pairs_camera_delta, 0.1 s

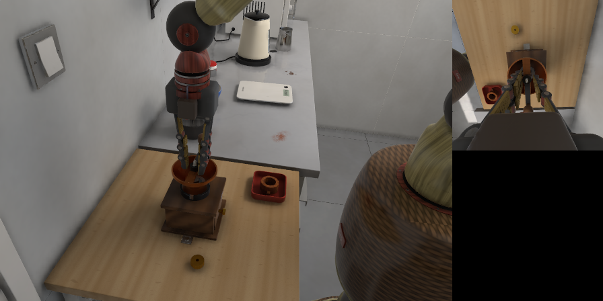R -69 21 722, -4 82 58, -98 -13 12, 27. Camera 608, 4 -81 -58

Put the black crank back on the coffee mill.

position x=+0 y=+0 z=+0 grip=+6
